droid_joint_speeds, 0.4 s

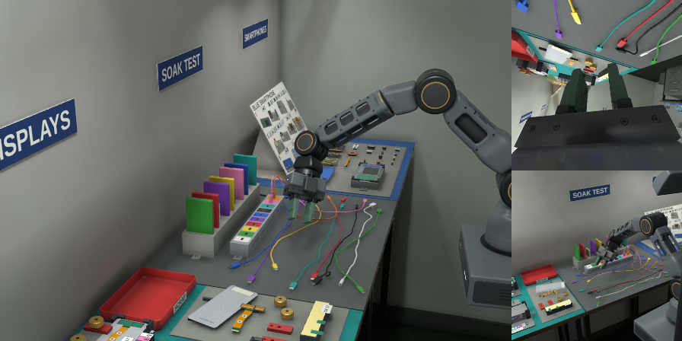R joints 1 39 86 44 61 40, 592 105 124, 5 60 -80, -90 -33 -30, 30. Torso joints 503. Base. Camera 374 1641 802, 20 -92 -34, -98 -21 0

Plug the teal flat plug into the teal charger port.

[-0.25, 0.32, 0.15, 1.10, -0.10, 0.22, 0.68, 0.000, 0.000, 0.000, 0.000]
